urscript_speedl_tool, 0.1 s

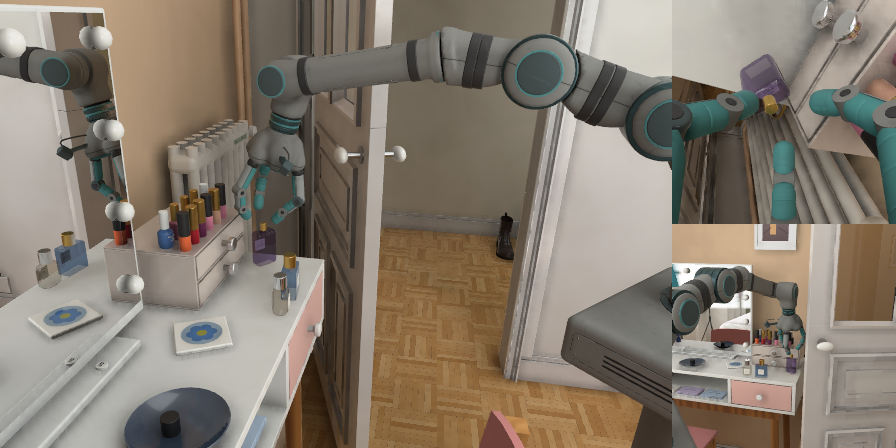R -149 377 1028, -27 96 7, -93 -28 24, 51, tips 0 -35 179, 31 18 179, -31 18 179. Camera 503, 1 37 93, 100 -2 0

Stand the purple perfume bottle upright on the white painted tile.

speedl(in_tool([-0.004, -0.014, 0.051, 0.00, 0.00, 0.00]), a=5)
rq_move(183)
set_thumb([0.000, 0.000, 0.000])
set_index([0.000, 0.000, 0.000])
set_middle([0.000, 0.000, 0.000])
